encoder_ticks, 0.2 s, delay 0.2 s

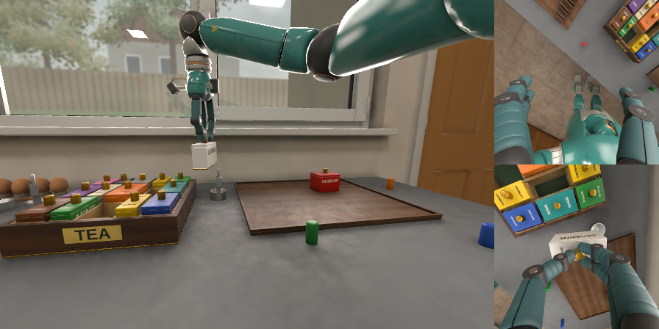R joints 100 71 -56 82 -93 105 -94, 578 -332 201, 6 -8 -100, 60 -79 10, 3, tips 0 -10 145, 12 10 146, -12 11 146. L joints 142 58 -76 75 -62 115 -34, 486 145 415, 0 0 -100, 0 -100 0, 126, tips 0 75 145, 12 -74 147, -12 -74 147. Torso joints 415. Base. Head -46 9. Camera 165 -67 204, 69 -71 -16, -72 -70 0
3191,2853,1414,2976,995,3242,979,3,0,-10,145,12,10,146,-12,11,146,3662,2703,1189,2900,1348,3360,1661,126,0,75,145,12,-74,147,-12,-74,147,415,0,0,2048,1526,2153

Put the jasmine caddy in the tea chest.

3265,2683,1364,2827,950,3217,850,0,0,0,140,12,3,143,-12,3,144,3657,2704,1188,2903,1348,3356,1661,126,0,75,145,12,-74,147,-12,-74,147,417,0,0,2048,1526,2153
